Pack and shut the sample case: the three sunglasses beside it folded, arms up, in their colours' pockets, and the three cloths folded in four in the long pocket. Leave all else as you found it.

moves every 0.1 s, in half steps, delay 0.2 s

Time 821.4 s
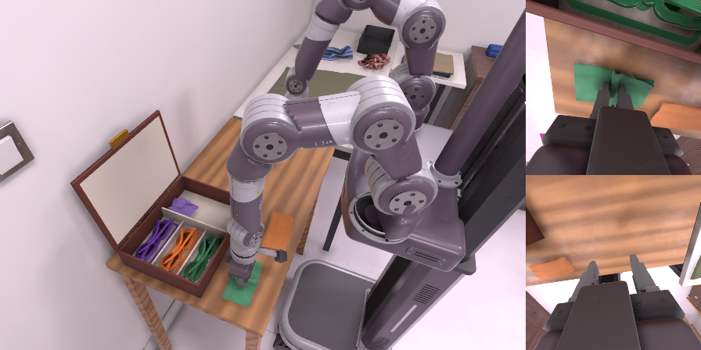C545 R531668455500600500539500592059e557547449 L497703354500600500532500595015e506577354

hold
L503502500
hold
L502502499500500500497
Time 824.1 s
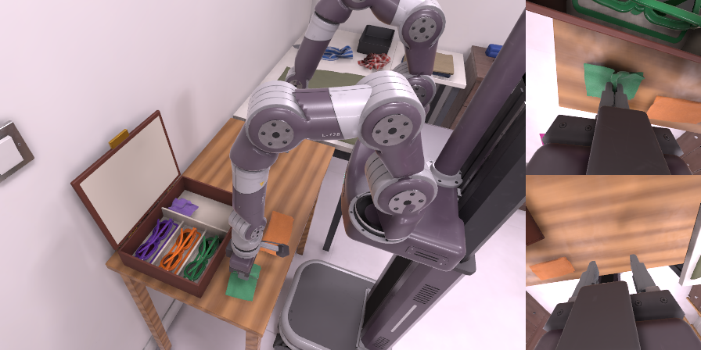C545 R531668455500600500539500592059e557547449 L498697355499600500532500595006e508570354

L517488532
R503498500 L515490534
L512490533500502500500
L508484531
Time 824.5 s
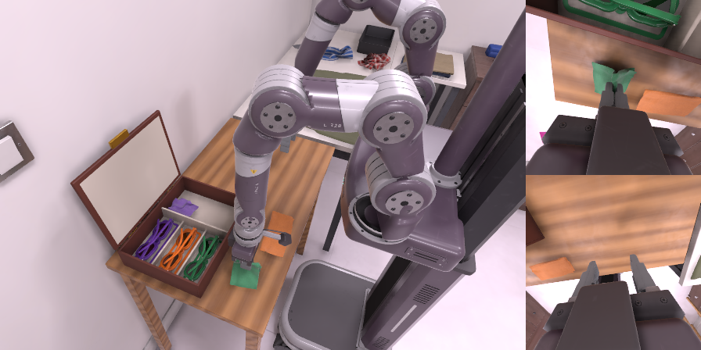C545 R531668455500600500539500592059e558547449 L499693360500600500532500595006e510566359

L509476528
L506470525500502500500
L504466522
Re498500501 L500466517e523472508
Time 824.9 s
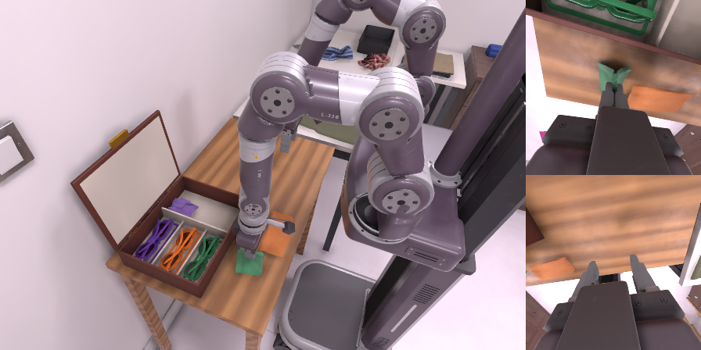C545 R531668455500600500539500592059e558547449 L502690367500600500533500594006e511563365

L498464514500502500500
L498462511
L498462511
L496464511
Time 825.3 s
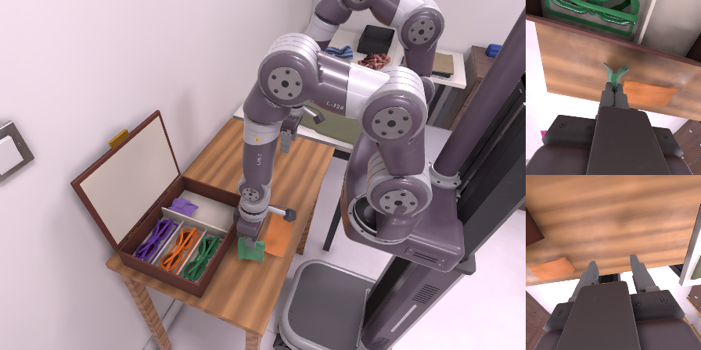C545 R531668455500600500539500592059e558547449 L502683371500600500534500594006e515557367

L491466512
L490468513500502500500
L486472518
L481478522500502500500
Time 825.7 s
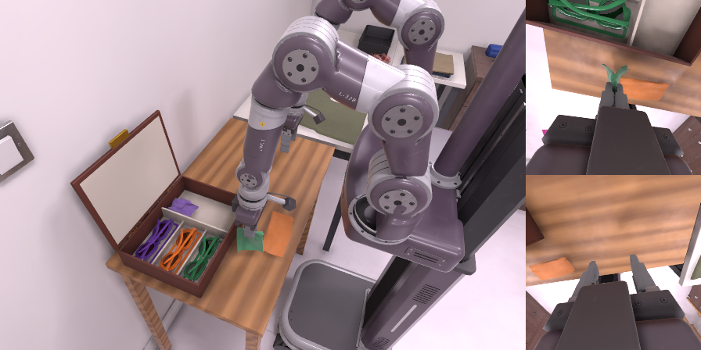C545 R531668455500600500539500592059e558547449 L500676373500600500535500594006e519551367

L475484524
L474490522502502499500
L472492523
L472492523
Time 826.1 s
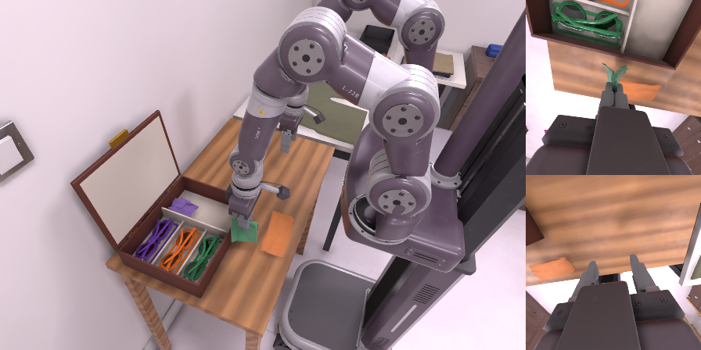C545 R531668455500600500539500592059e558547449 L496671377500600500536500593006e521549368

L471492522
L471494522
L473496520
L471498522501502502500
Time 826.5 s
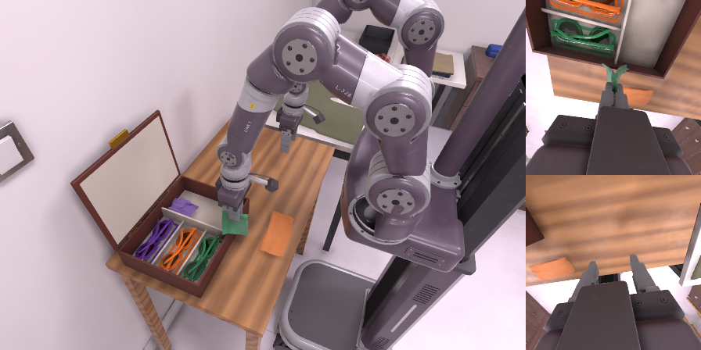C545 R531668455500600500539500592059e558547449 L489669382500600500537500593006e518550371

L471498522
L472498523
L471498522
L471498522
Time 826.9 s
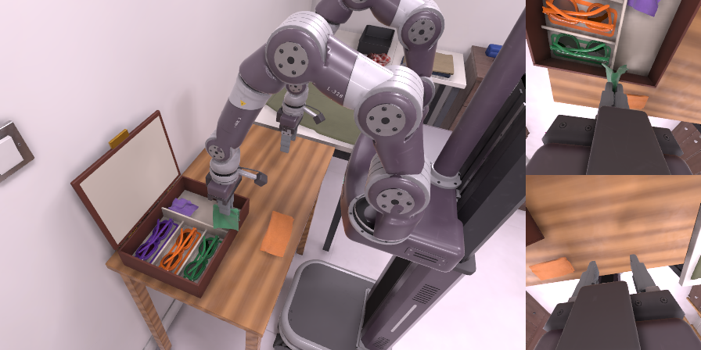C545 R531668455500600500539500592059e558547449 L484669386500600501537499593006e516552372

L471498522500502500500
L471498522
L473502520
L471500522
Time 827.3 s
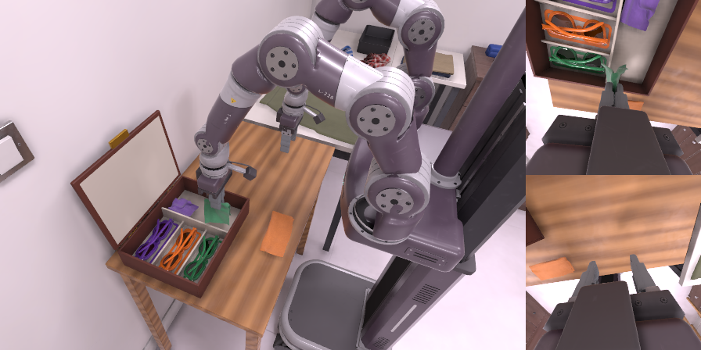C545 R531668455500600500539500592059e558547449 L477669391500600501538500593006e514555375

L471500522
L471500522
L471502522
L472502519
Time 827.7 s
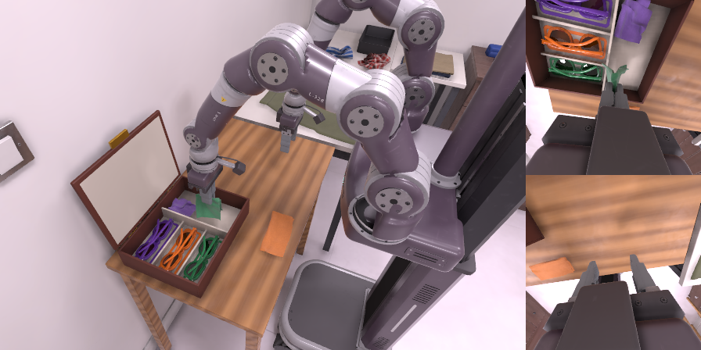C545 R531668455500600500539500592059e558547449 L471670396500600500538500592006e511558377

L476502515501502502500
L484502512
L492500506
hold
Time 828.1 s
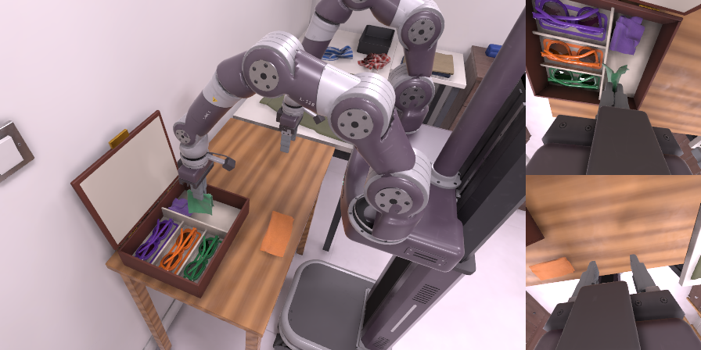C545 R531668455500600500539500592059e558547449 L464671400500600501539499592006e507563379

hold
hold
hold
hold
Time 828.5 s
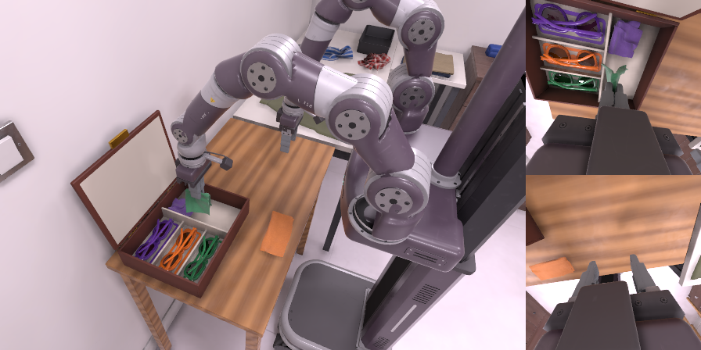C545 R531668455500600500539500592059e558547449 L463671400500600501539499592006e507563379

L499498496496500501500
L498498491492500503500
L495498486488500504500
L494498482485500506500
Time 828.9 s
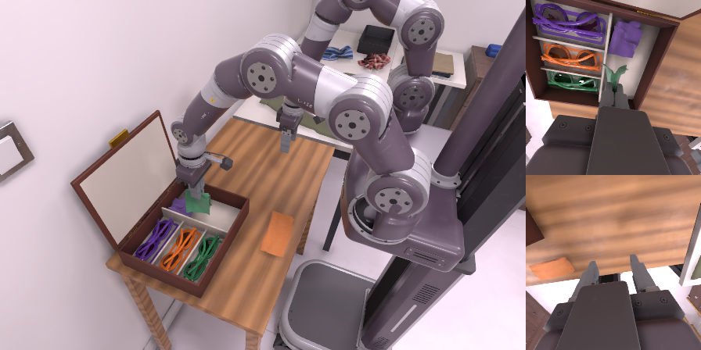C545 R531668455500600500539500592059e558547449 L463671400500600500539500592006e507563379

L492500479482500509500
L492500476482498509500
L490500477479498508500
L492502479477500510500
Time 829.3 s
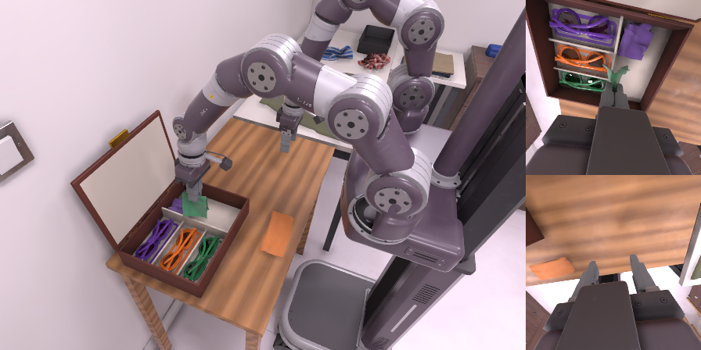C545 R531668455500600500539500592059e558547449 L462671397495599490539511592006e508564381

L494508482482500509500
L498512487486500505500
L500514490488500504500
L500514493491500504500
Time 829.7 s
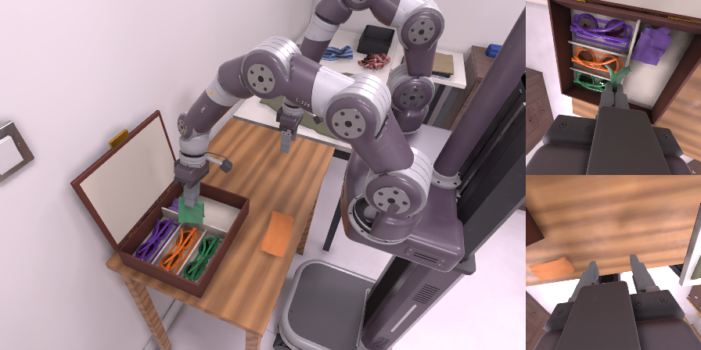C545 R531668455500600500539500592059e558547449 L459672392490596475537527589006e508566384

L500516497494500505500
L503516500
L505516504
L505514506
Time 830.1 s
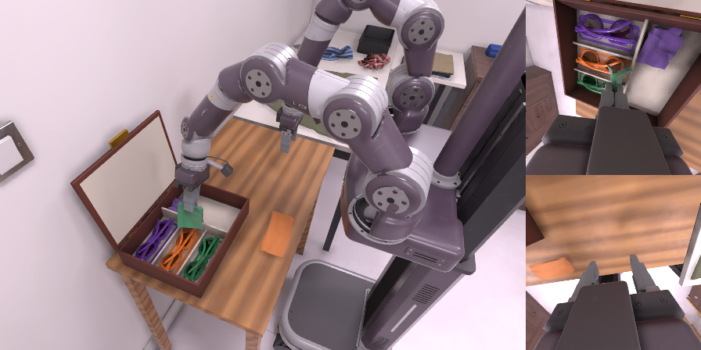C545 R531668455500600500539500592059e558547449 L459675391487594469536534587006e507570386

L506514508
L506512511
L506512511
L506512511
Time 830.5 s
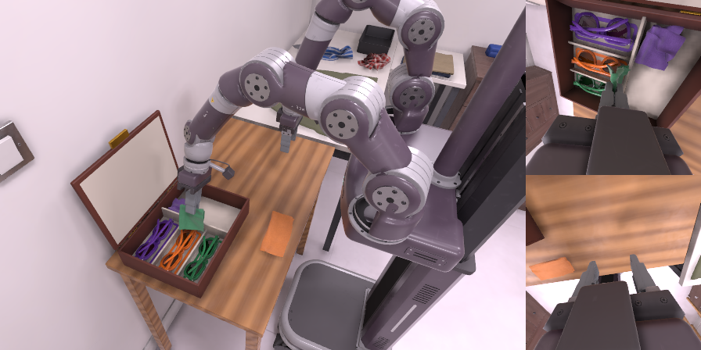C545 R531668455500600500539500592059e558547449 L460679392487594468536534587006e507572387

L508512511
L507510512500500500500
L507510512
L507510512
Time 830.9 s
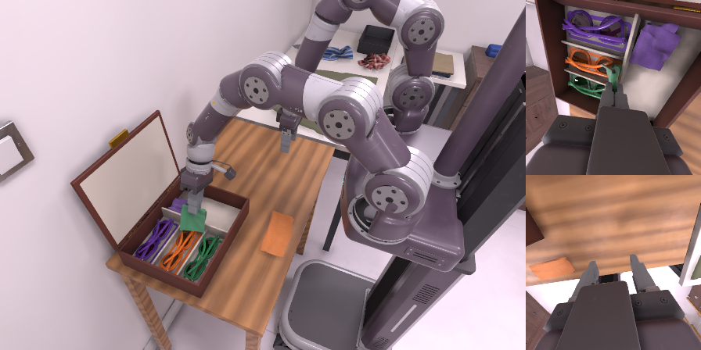C545 R531668455500600500539500592059e558547449 L461682395487594468536534587006e507575389

L508510511
L507510512
L507512512
L507512512
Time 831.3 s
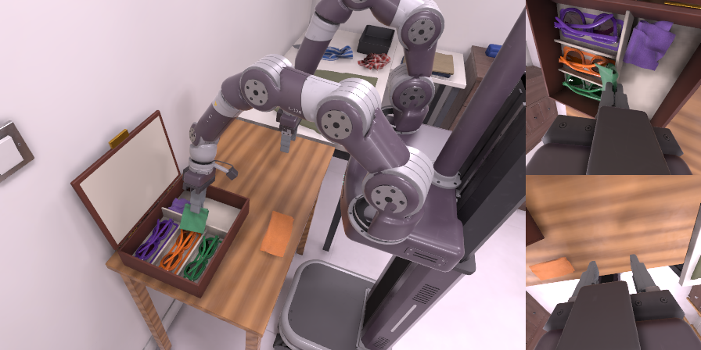C545 R531668455500600500539500592059e558547449 L462684397487594468536535587006e507577391

L508512511
L508510511
L507512510
L506512511
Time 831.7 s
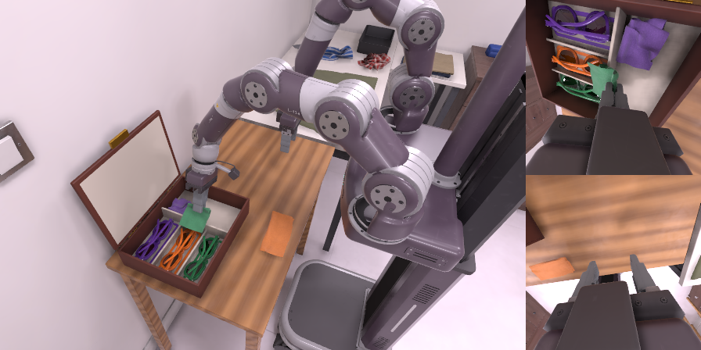C545 R531668455500600500539500592059e558547449 L463687400487594468536535587006e507580393

L506512511
L507512512
L508512511
L506510511
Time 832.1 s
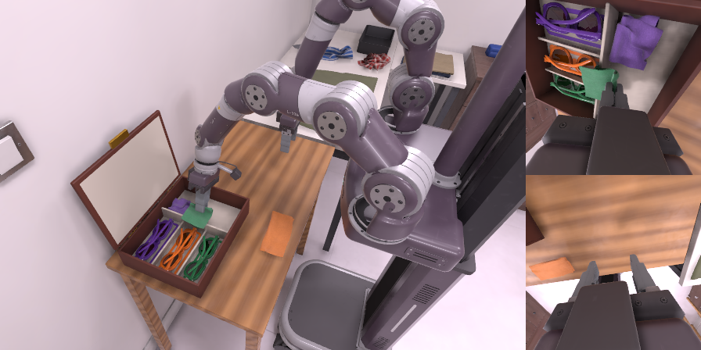C545 R531668455500600500539500592059e558547449 L464690403487594468536535587006e508583395

L506512511
L507512510
L507512510
L507512512
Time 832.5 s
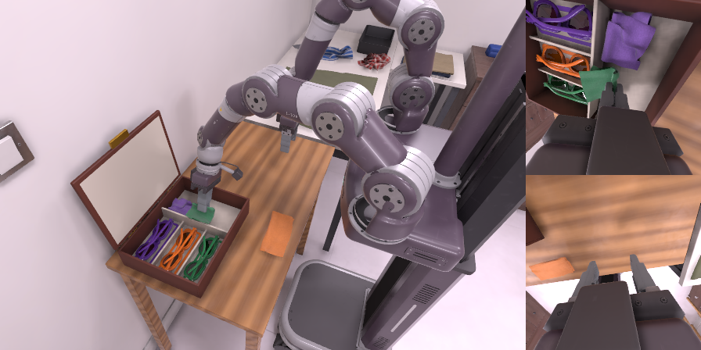C545 R531668455500600500539500592059e558547449 L465693405487594468536535587006e508585397

L507512512
L506510511
L506512511
L507512510
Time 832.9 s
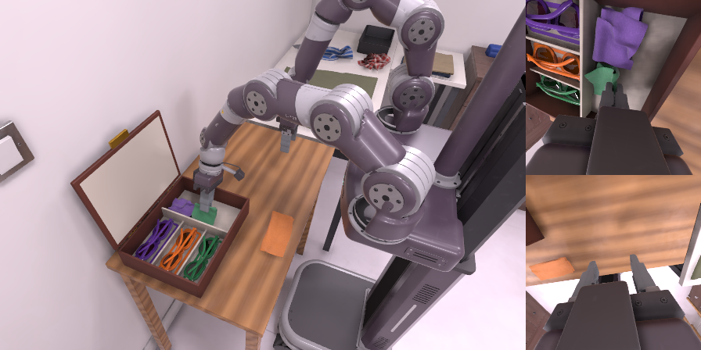C545 R531668455500600500539500592059e558547449 L466696408487594468536535587006e509589399

L506508508
L505504506
L502502503
hold
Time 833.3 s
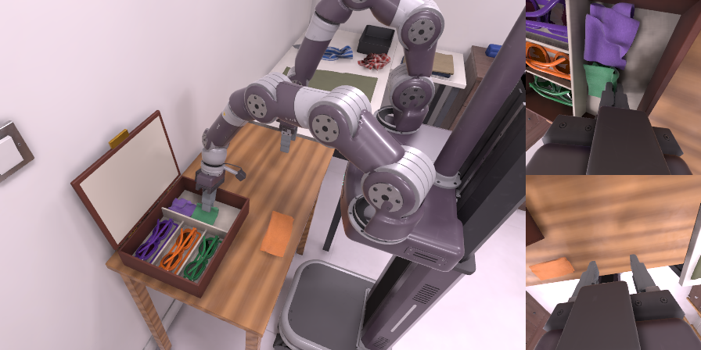C545 R531668455500600500539500592059e558547449 L467698410487594468536535587006e509591400

L502498499
hold
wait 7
L502498499503500498500
L503500500508500497500
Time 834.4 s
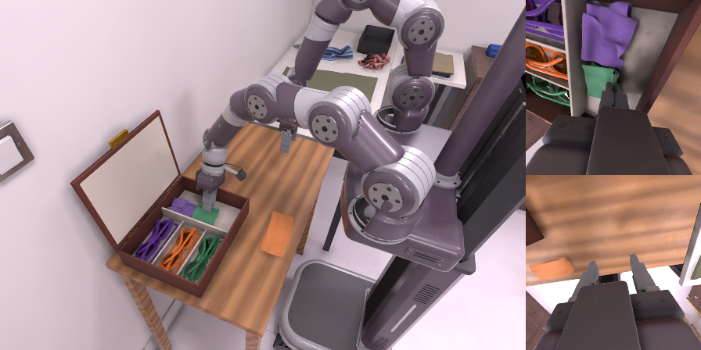C545 R531668455500600500539500592059e558547449 L467698410487594468536535587006e509591400

L502500503512502496500
L502500503514502495500
L504500502514500495500
L504500502514500495500
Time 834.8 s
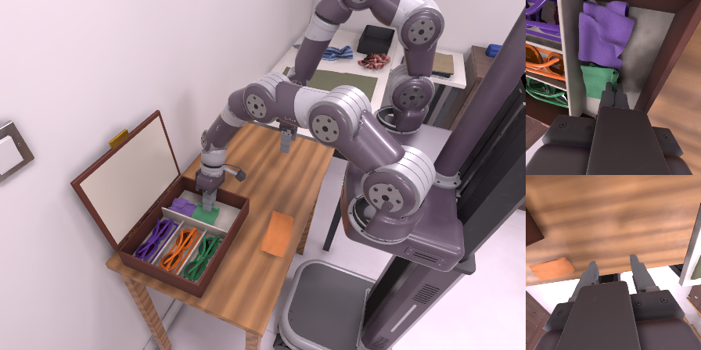C545 R531668455500600499539500592059e558547449 L468699411489596474537528588006e508590399

L504500502512500493500
L503500500512500493500
L501500502514500495500
L502500503515500494507
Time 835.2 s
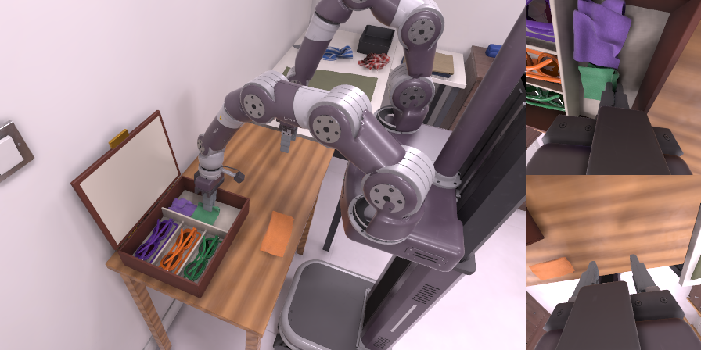C545 R531668455500600499539500592059e558547449 L468699412493598483538519591006e507588396

L502500503515500494500
L504498505514500495516
L505498506512500496500
L505498506509500496504
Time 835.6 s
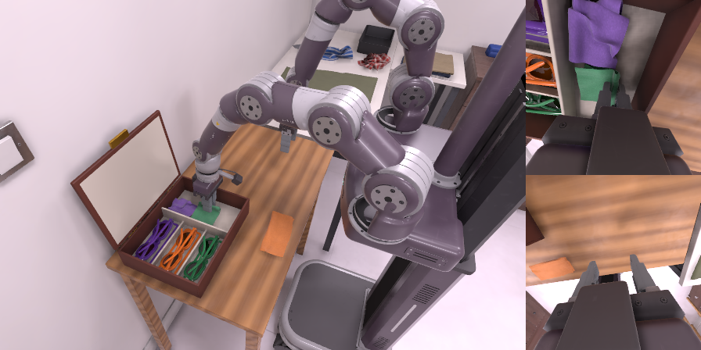C545 R531668455500600500539500592059e558547449 L468700413497600493539507592025e505587393

L504498505508500497500
L502498503
hold
hold
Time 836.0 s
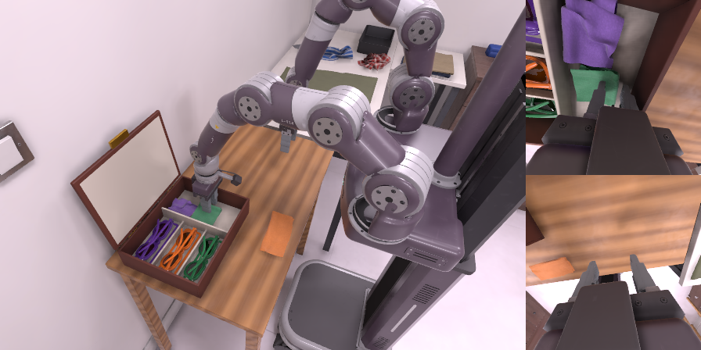C545 R531668455500600500539500592059e558547449 L469699414500600499539501592029e504586392

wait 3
L502484499
L502468496
L502448496
L505436496502498499503
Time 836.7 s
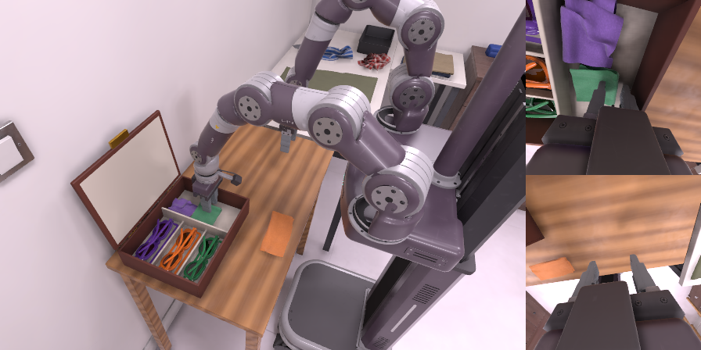C545 R531668455500600500539500592059e558547449 L469699414500600500539501592029e504585391

L511432494
L524436489
L540454483
L553472478500500500504
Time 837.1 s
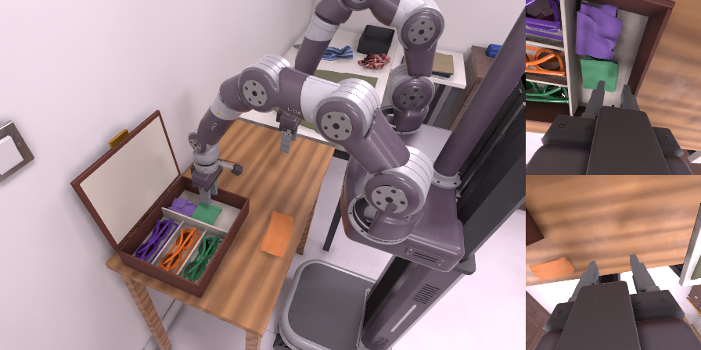C545 R531668455500600499539500592059e558547449 L470687413500600500538500592032e507575389

L562488473499498498500
L565494474
L567498472499498498500
L567500472500498500503
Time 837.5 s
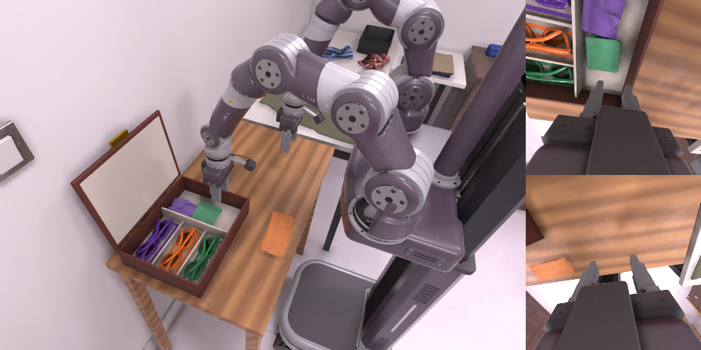C545 R531668455500600499539500592059e558547449 L481680408500600500537500593036e514564387

L567500472500498500500
L568500474499498498500
L567500472499496498500
L565502474
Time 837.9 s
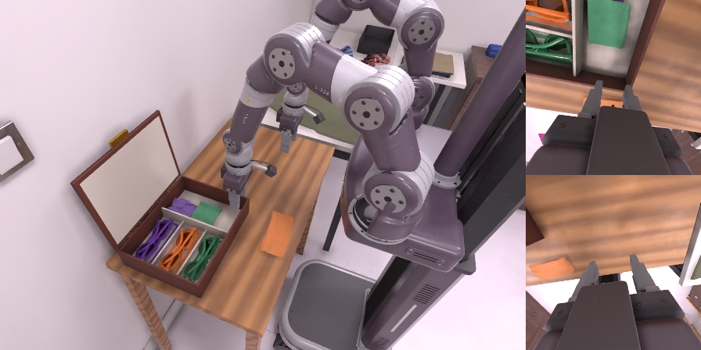C545 R531668455500600499539500592059e558547449 L493680404499600500536500593039e518560386

L565508474500498500500
L565514474500496500503
L562520473
L559526476499496498500
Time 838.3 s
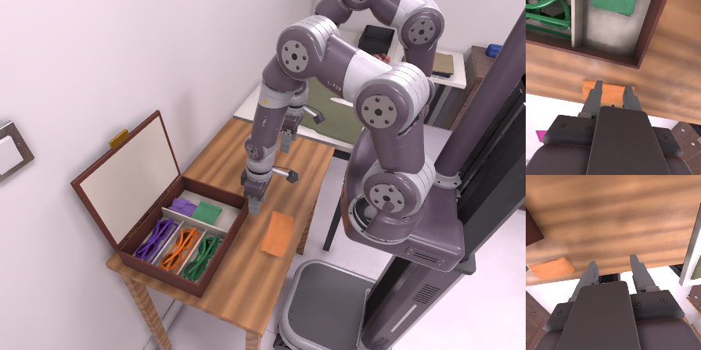C545 R531668455500600499539500592059e558547449 L507681398500600500534500594039e523557386

L550540480
L540550483
L526548488500500500500e484544525
L515536494
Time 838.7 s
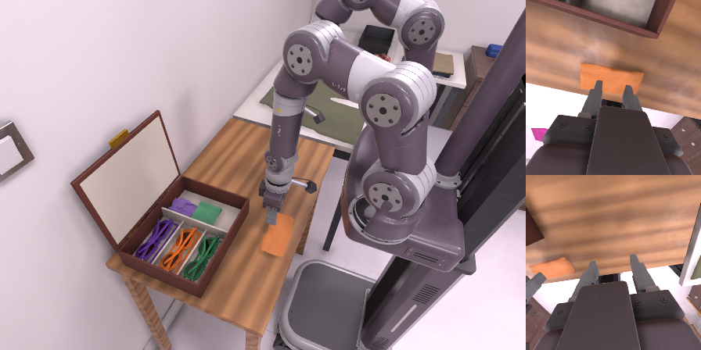C545 R531668455500600500539500592059e558547449 L519687394500600500532500595039e525561388

L506518498
hold
L502498499
hold
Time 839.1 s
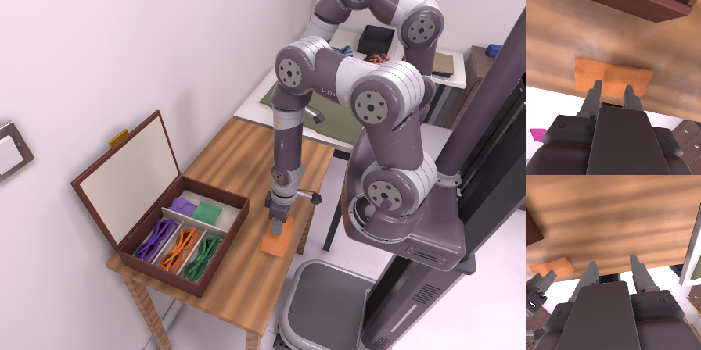C545 R531669455500600499539500592059e557547449 L522695392500600500532500595042e523568392

hold
hold
L500502500
L502508499
L500514497
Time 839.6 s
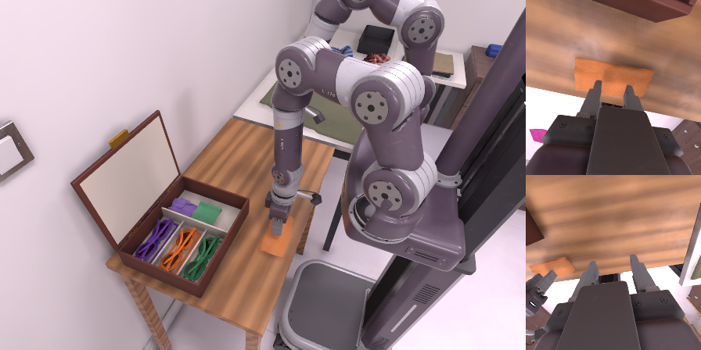C545 R531668455500600500539500592059e557547449 L522695392500600500532500595042e523568391

L500516497501500502500
L500518497
L500518497
L499514498
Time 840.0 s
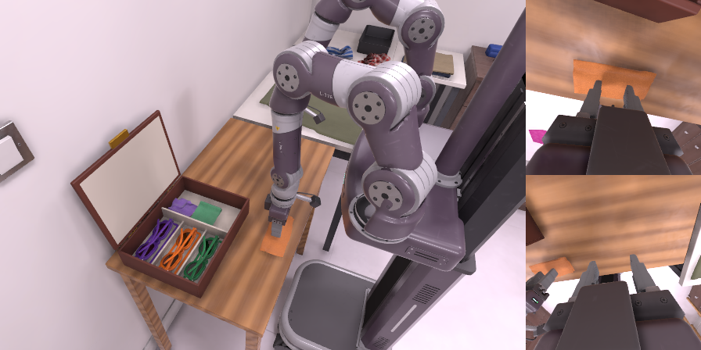C545 R531668455500600500539500592059e557547449 L522698392500600500532500595042e522571392

L502510499
L502504499
hold
hold
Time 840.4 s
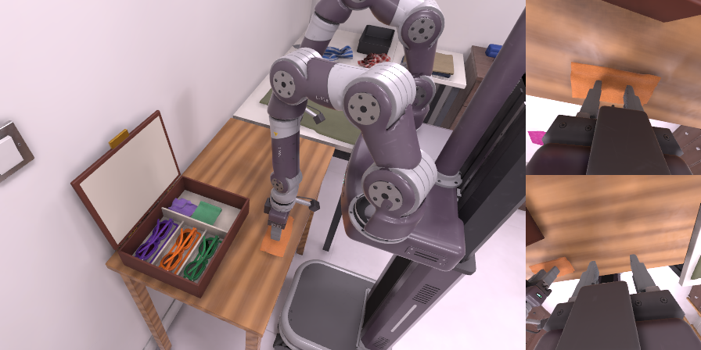C545 R531668455500600500539500592059e557547449 L522701392500600500532500595042e521574393

L502500499
L500502500
L500502500
L502502499
L502504499
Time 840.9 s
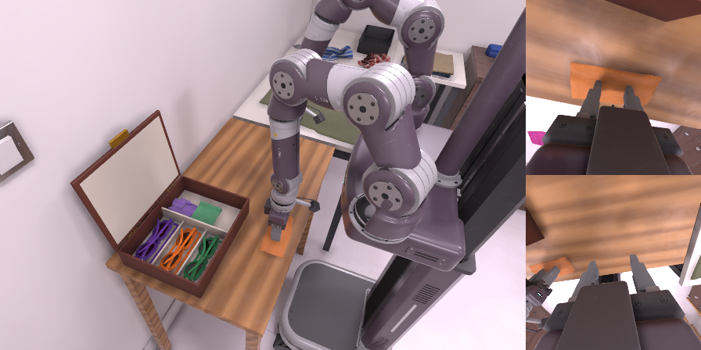C545 R531668455500600500539500592059e557547449 L522702392500600500532500595042e521575393

L502504499
L502504499
hold
L502502499
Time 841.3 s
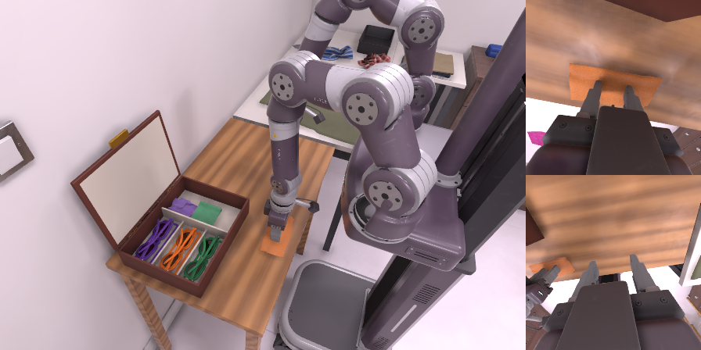C545 R531668455500600500539500592059e557547449 L522703392500600500532500595042e520576393

L502504499
L502504499500500500496
L502504499
hold
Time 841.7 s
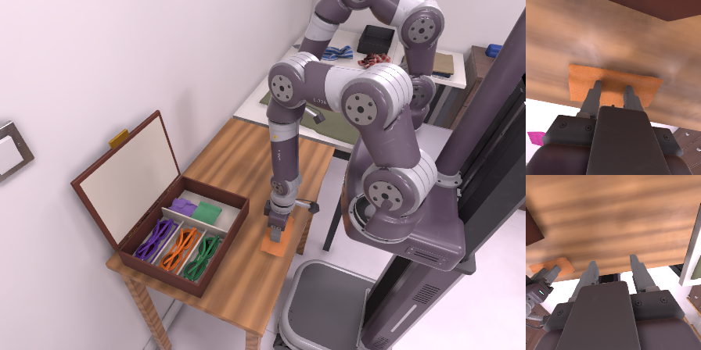C545 R531668455500600500539500592059e557547449 L522703392500600500532500595042e520576393

hold
hold
hold
L502502499
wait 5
L502504499
hold
hold
L502502499
hold
hold
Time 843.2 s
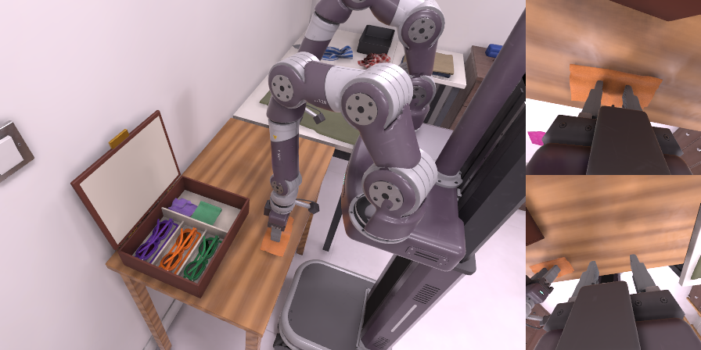C545 R531668455500600500539500592059e557547449 L522703392500600500532500595038e520576393

hold
hold
L502504499
hold
hold
L502502499
hold
hold
hold
L502504499
hold
hold
L502502499
hold
hold
hold
L502504499
hold
hold
L502502499
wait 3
L502504499
hold
hold
L502502499
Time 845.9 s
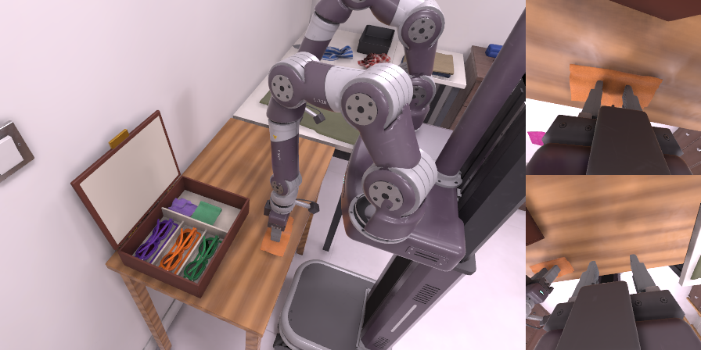C545 R531668455500600500539500592059e557547449 L522703392500600500532500595038e520576393

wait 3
L502504499
hold
L502502499500500500496
hold
L500504500500500500497
hold
L502502499501500502497
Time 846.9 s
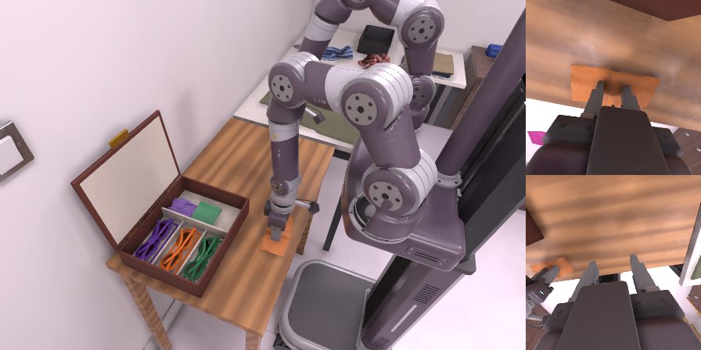C545 R531668455500600500539500592059e557547449 L522703392500600500532500595031e520576393

hold
hold
hold
L502504499500500500497
hold
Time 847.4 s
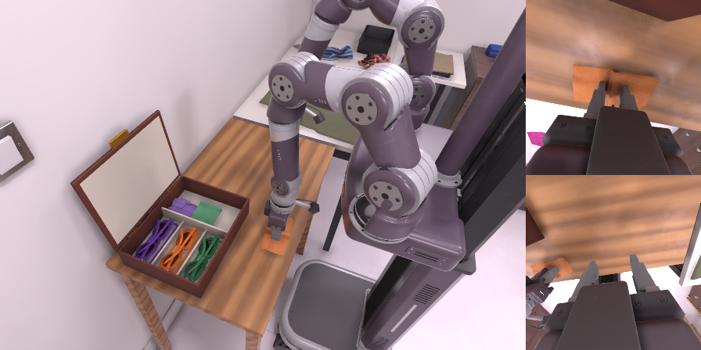C545 R531668455500600500539500592059e557547449 L522703392499600500532500595028e520576393

hold
L502502499
hold
hold
L502504499
hold
hold
L502502499
hold
hold
L502504499
hold
hold
L502502499
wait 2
L502504499
hold
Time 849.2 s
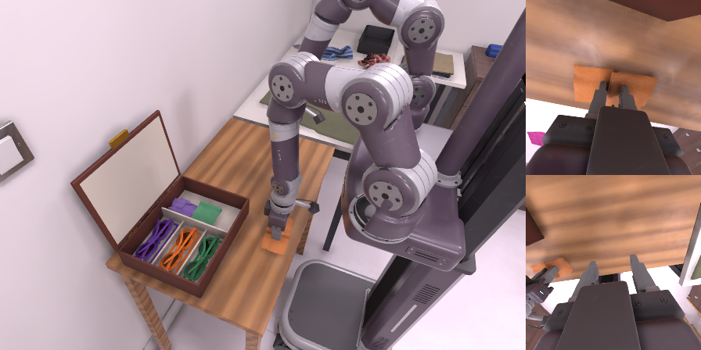C545 R531668455500600500539500592059e557547449 L522703392499600500532500595026e520576393

hold
L502502499
hold
hold
L502504499
hold
hold
L502502499
hold
hold
L502504499
hold
hold
L502502499
hold
hold
L502504499
hold
hold
L502502499
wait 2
L502504499
hold
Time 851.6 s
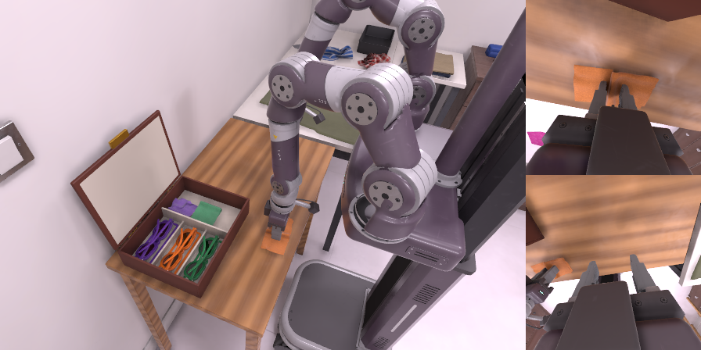C545 R531668455500600500539500592059e557547449 L522703392499600500532500595026e520576393

hold
L502502499
hold
hold
L502504499
hold
L502502499500500500495
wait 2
L502504499
L502504499500500500496
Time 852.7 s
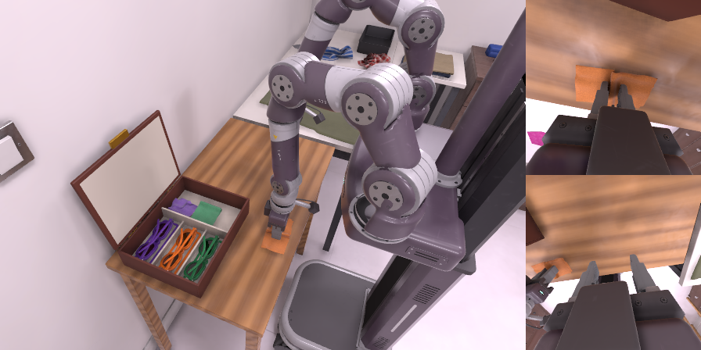C545 R531668455500600500539500592059e557547449 L522703392500600500532500595021e520576393

hold
L502502499
hold
L502504499500500500496
hold
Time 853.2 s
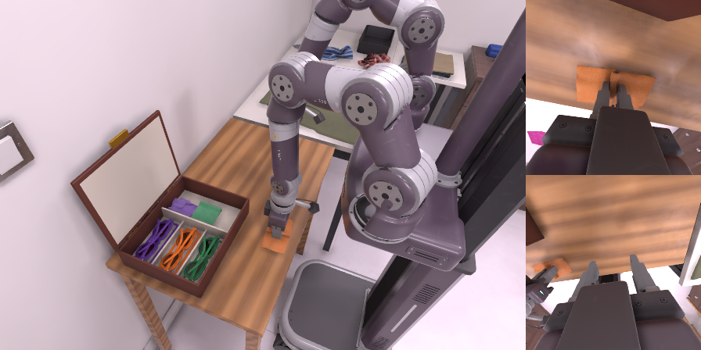C545 R531668455500600500539500592059e557547449 L522703392500600500532500595017e520576393

L502502499500500500497
hold
L502504499500500500497
hold
